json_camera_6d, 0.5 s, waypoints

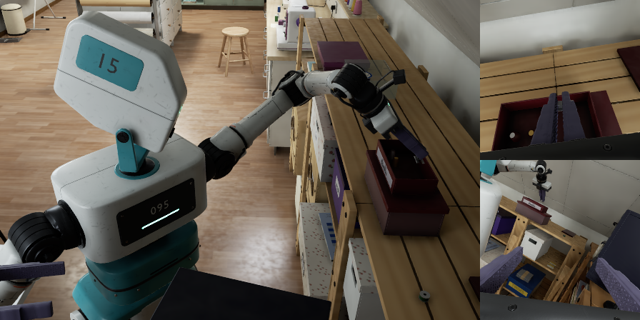R -329 222 786, 97 -5 22, 22 25 -94, 128. L 431 -22 1077, 74 59 33, -5 53 -84, 9. Camera 730, 0 -85 -53
{"right": {"position": [-0.329, 0.222, 0.786], "rotation": [0.005, -0.967, -0.253, 0.223, 0.248, -0.943], "gripper": 0.128}, "left": {"position": [0.431, -0.022, 1.077], "rotation": [0.674, -0.607, -0.422, -0.048, 0.534, -0.844], "gripper": 0.009}}

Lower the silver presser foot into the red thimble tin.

{"right": {"position": [-0.329, 0.222, 0.786], "rotation": [0.005, -0.967, -0.253, 0.223, 0.248, -0.943], "gripper": 0.128}, "left": {"position": [0.430, 0.011, 1.098], "rotation": [0.674, -0.607, -0.422, -0.048, 0.534, -0.844], "gripper": 0.000}}
